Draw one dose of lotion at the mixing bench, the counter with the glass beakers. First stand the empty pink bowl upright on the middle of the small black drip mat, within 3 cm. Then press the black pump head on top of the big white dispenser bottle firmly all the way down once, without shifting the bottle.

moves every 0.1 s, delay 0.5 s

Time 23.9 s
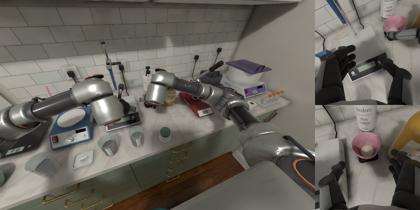C541 R490598381488567573599500517111t500435645i523563647m500563647r477563647e579574346 L455586352487561578596527495058t500538645i523463646m500463646r477463646e381560290

L500499499
hold
hold
hold
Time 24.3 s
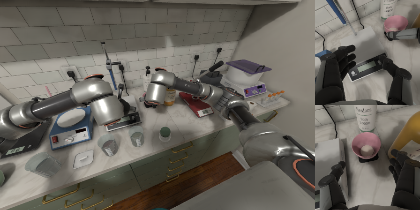C541 R490598381488567573599500517111t500435645i523563647m500563647r477563647e579574346 L455586352487561578596527495058t500538645i523463646m500463646r477463646e381560290

R499504505
R498510511
R497516518
R496520522
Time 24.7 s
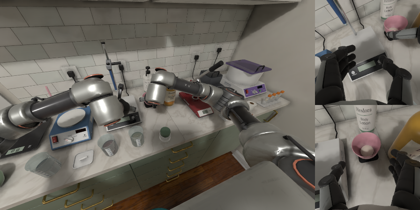C541 R490598381488567573599500517111t500435645i523563647m500563647r477563647e579574346 L455586352487561578596527495058t500538645i523463646m500463646r477463646e381560290

R496521522
R497518519
R498514515
R498510511
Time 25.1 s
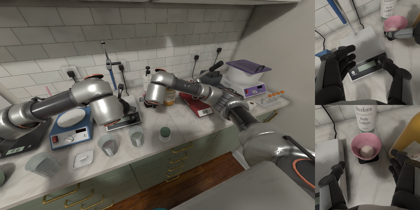C541 R489600384488567573599500517111t500435645i523563647m500563647r477563647e579575346 L455586352487561578596527495058t500538645i523463646m500463646r477463646e381560290

R499505506
hold
hold
R500500499t500505500i500497500m500497500r500498500
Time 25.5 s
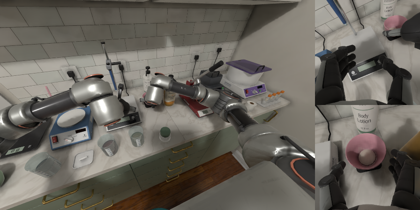C541 R487609394488567573599500517111t500435645i523563647m500563647r477563647e578579345 L455586352487561578596527495058t500538645i523463646m500463646r477463646e381560290

Rt500510500i500491500m500492500r500492500
Rt500513500i500488500m500488500r500488500
Ri500488500m500488500r500488500
Ri500495500m500488500r500488500
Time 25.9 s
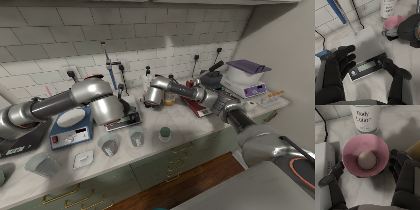C541 R487611396488567573599500517111t500435645i523563647m500563647r477563647e577579345 L455586352487561578596527495058t500538645i523463646m500463646r477463646e381560290

Rt500495500i500499500m500501500r500501500
Rt500499501i500497500m500502500r500502500
Rt500504501i500496500m500501500r500502500
R500499501t500507501i500495500m500497500r500498500
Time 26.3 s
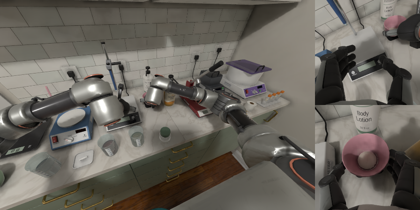C541 R487611396488567573599500517095t500443645i523556646m500556647r477556647e577579345 L455586352487561578596527495058t500538645i523463646m500463646r477463646e381560290

R500493500t500509501i500491501m500492500r500494500
R500486500t500510500i500490500r500494500
R500483500i500489500r500495500
R500484500t500510500r500497500
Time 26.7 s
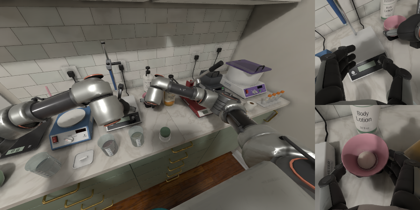C541 R487611396488567573599500517092t500442645i523554646m500551647r477550647e577579345 L455586352487561578596527495058t500538645i523463646m500463646r477463646e381560290

R500490500
hold
hold
R499500493500499500500
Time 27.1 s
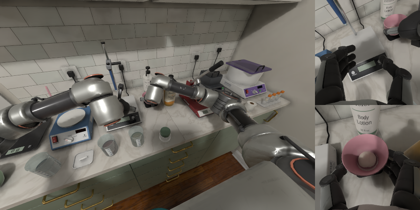C541 R487608396487567573599500517087t500444645i523552646m500548647r477546647e577578346 L455586352487561578596527495058t500538645i523463646m500463646r477463646e381560290

R500501485500497500500
R503501476500495500500
R508500468500493500500
R517499465500490500500
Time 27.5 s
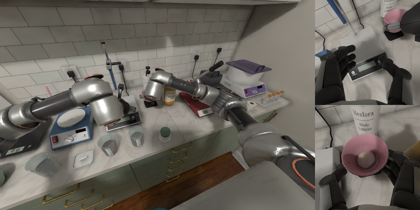C541 R487604396488567573599500517087t500444645i523552646m500548647r477544647e577576346 L455586352487561578596527495058t500538645i523463646m500463646r477463646e381560290

R526498466500488500500 L501500501
R534497470500488500500 L506501507500499500500
R539497475500487500500 L511503516t500497500i500503500m500503500r500503500
R542496480499486500500 L519505528500499499500t500496500i500502500m500502500r500502500
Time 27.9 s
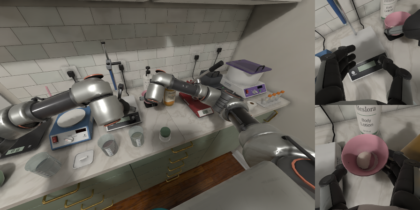C541 R487604390484567573598500521087t500444645i523552646m500548647r477543647e580576346 L455586352487561578596527495058t500538645i523463646m500463646r477463646e381560290

R543496483499486500500 L525507537500498499500t500486497i500507499m500507499r500507499
R544495485500487500500 L527508543500497499500t500498500i500501500m500501500r500501500
R545495486500487500500 L527509545501497499500t500489498i500507499m500506499r500506499
R545495487499487500500 L525512546501498499500t500504501i500500501m500500501r500500501
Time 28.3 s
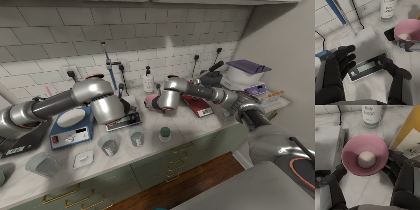C541 R498603375473566570593500537087t500444645i523552646m500548647r477543647e596575340 L456586354487561578596527495058t500538645i523463646m500463646r477463646e382560291

R544494490499487500500 L523517545501498499500
R542495493500489500500 L522520545501498499500e539498512
R538495496500491501500 L521522545501498499500i500499500m500499500r500499500e541491511
R529496498500494501500 L520522543e543493509
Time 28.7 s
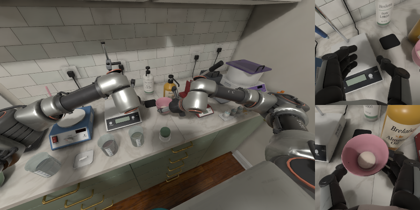C541 R516601366459567562584500555087t500444645i523552646m500548647r477543647e622567324 L465589369485562577597526498046t500531644i523467646m500467646r477467646e395561298

R519497500501497501500 L519521539501499499500e544500506
R509499501 L514516530e535499503
R503499501 L509511520e526496502
L504505511
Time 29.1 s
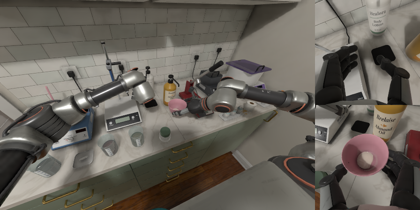C541 R534600361449567553572499569087t500444645i523552646m500548647r477543647e641554300 L476597389483562576597525502048t500533645i523468647m500467647r477467647e413562304

hold
hold
hold
L498505503500499500500
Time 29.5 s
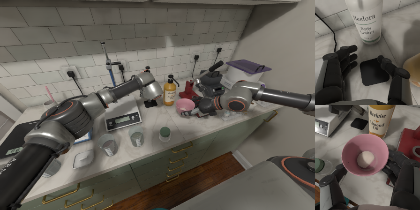C541 R543598360445567551568500574087t500444645i523552646m500548647r477543647e646548289 L484605405482562576597524504050t500534645i523467647m500467647r477467647e431560307

L496511506500498500500
L493518509500497500500
L492522509500495500500
L497518500500495500500
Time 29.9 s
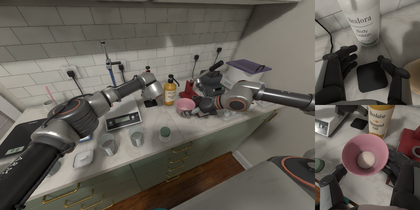C541 R544598361445566551568500574087t500444645i523552646m500548647r477543647e646548289 L485606408482562577597523504050t500534645i523467647m500467647r477467647e435559307

L502510492501496500500
L506505486
L506502482500499500500
L506501481t500501500
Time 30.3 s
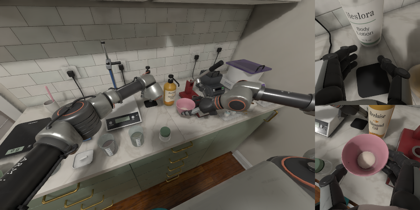C541 R544598361445566551568500573087t500444645i523552646m500548647r477543647e646548289 L483611411480562576597523507050t500534645i523467647m500467647r477467647e437562307

L506501482
L507501482
L507501482
L506501482r500501500
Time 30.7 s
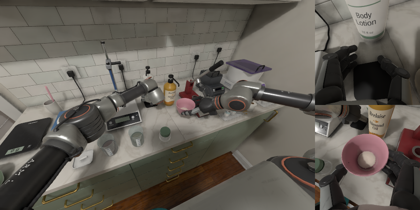C541 R544598361445566551568500574087t500444645i523552646m500548647r477543647e646548289 L484616407475561575596523513050t500534645i523467647m500467647r477466647e438564307

L506501482
L507501481t500502501
L507501481
L507501481r500502500
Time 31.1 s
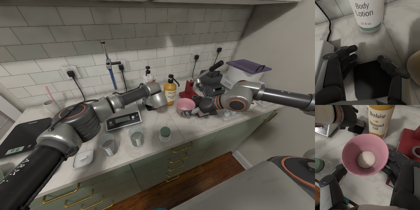C541 R544598361445566551568500574087t500444645i523552646m500548647r477543647e646548289 L486616400475561575596523513050t500534645i523467647m500467647r477466647e435564307

L507501482t500501500
L507501482
L507501481
L507501481r500502499e498504499
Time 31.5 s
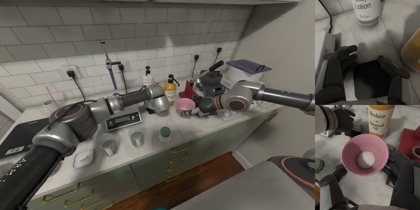C541 R544598361445566551568500574087t500444645i523552646m500548647r477543647e646548289 L489616391475561575596523513050t500535645i523467647m500467647r477466647e432563307

L506501482
L506501483
L505502486
L503501492
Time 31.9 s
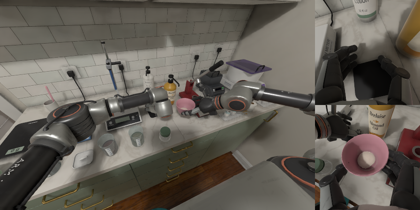C541 R544598361445566551568500574087t500444645i523552646m500548647r477543647e646548289 L492616383475561575596523513051t500535645i523467647m500467647r477466647e432563307

hold
L501501499
Lt500500499
hold
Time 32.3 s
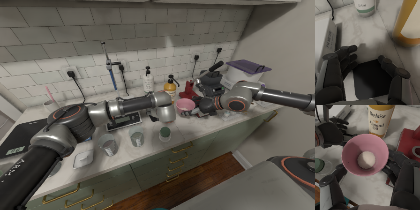C541 R544598361445566551568500574087t500444645i523552646m500548647r477543647e646548289 L495617377475561575596523513051t500536645i523467647m500467647r477467646e431564307

L500498500r500501501
L499490499
L496479497
L491468490t500499501r500499500
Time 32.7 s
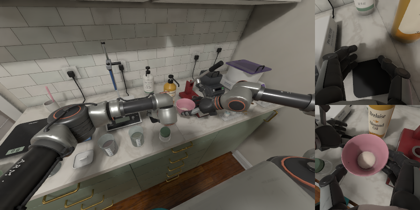C541 R544598361445566551568500574087t500444645i523552646m500548647r477543647e646548289 L495617375475561575596523513051t500535645i523467647m500467647r477467646e431564307

L486461482t500504501i500495500m500495500r500494500e479474500
L482460477501501497500t500510501i500489500m500490500r500489500e473464498
R497501499 L478461474502501495500t500515500i500485500m500485500r500485500
R490502499 L474464472502501494500t500516500i500484500m500484500r500484500
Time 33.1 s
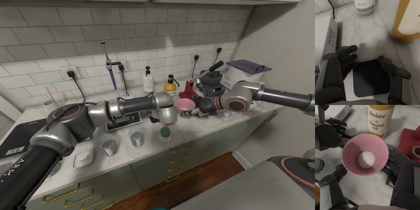C541 R544598360445566551568500574087t500444645i523552646m500548647r477543647e646548289 L495614374475561575596523513051t500535644i523467647m500467647r477468647e430562307

R480504500 L471466472502501494500
R469508501500499499500 L468469472503501493500
R461510501e480522541 L466470471503501493500
R456511501500498500500e474522544 L466471471502502493500
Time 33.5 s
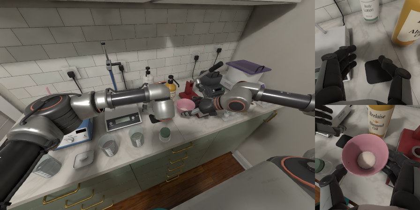C541 R543598360445566551568500574087t500444645i523552646m500548647r477543647e646548289 L488597366478561576597520512063t500541645i523460647m500460647r477460647e418548306

R455511500e470525543 L466472471502502494500
R455511500500498500500 L466473471502501495500
R458511500 L466472471501500497500
R466512502 L468473472
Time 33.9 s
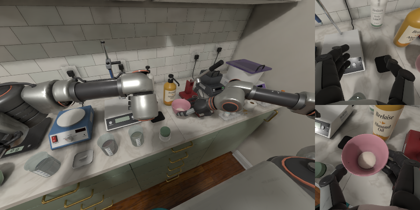C541 R535600361445567550567500574087t500444645i523552646m500548647r477543647e643553297 L478583355485559579599511511088t500553645i523448647m500448647r477448647e403542302

R475513503 L472476476500500499500
R486511503 L480482482
R494507502 L487489489
R499504502
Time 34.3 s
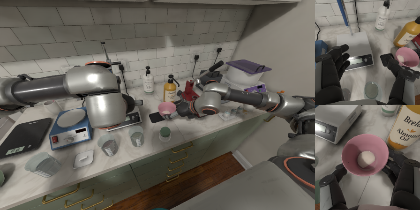C541 R516605361444567549565500576087t500444645i523552646m500548647r477543647e630565316 L463571342493557582600501508089t500554645i523447647m500447647r477447647e384538291

R500502501 L500499499
L500500501
hold
Rt500506501i500494501m500497500
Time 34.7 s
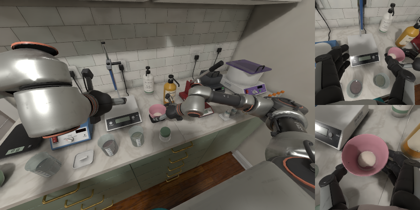C541 R504611362443567548565500576087t500444645i523552646m500548647r477543647e620572326 L450560331494557582600499508090t500554645i523447647m500447647r477447647e371533279

Rt500501500i500499500m500499500
Rt500499500i500501500m500501500r500501500
Rt500498500i500501500m500502500r500502500
Rt500498500i500502500m500502500r500503500 L500500500
